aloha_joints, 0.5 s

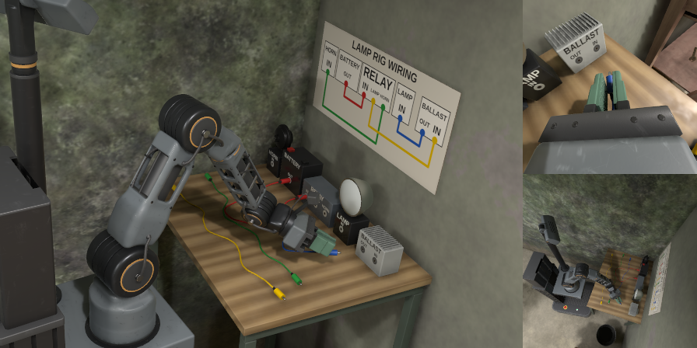R joints -5 22 125 68 -51 142, 543 -91 69, 65 -67 -37, -69 -72 9, 12. Torso joints 402. Base. Camera -417 -1026 951, 55 69 -47, 81 -57 10
[-0.094, 0.383, 2.186, 1.194, -0.890, 2.472, 0.13, 0.402, 0.000, 0.000, 0.000]

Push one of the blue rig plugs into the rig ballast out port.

[0.080, 0.383, 2.167, 0.523, -0.547, 2.557, 0.00, 0.402, 0.000, 0.000, 0.000]
